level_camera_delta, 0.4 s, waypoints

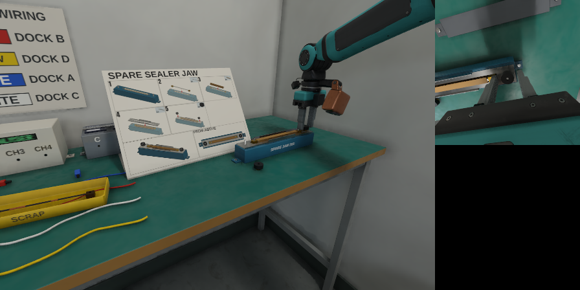R 316 208 707, 0 100 0, 86 0 51, 42. Camera 278, 0 37 93, 100 1 0

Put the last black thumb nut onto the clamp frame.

R497476497500484500500
